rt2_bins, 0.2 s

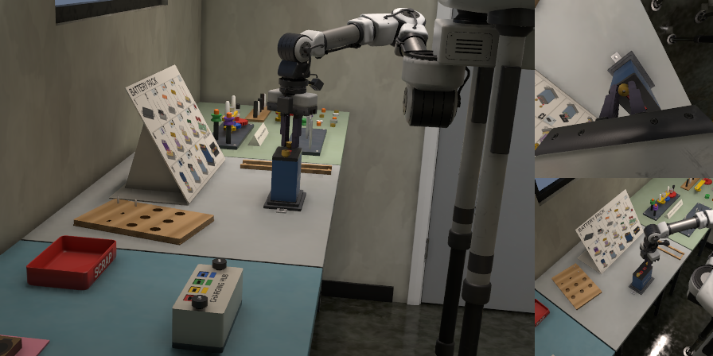R 551 -80 137, 0 0 -100, -91 41 0, 17. Base. Camera 381 1662 548, 12 -95 -28, -99 -14 4

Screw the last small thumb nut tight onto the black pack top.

0 128 128 128 128 128 135 191 128 128 128
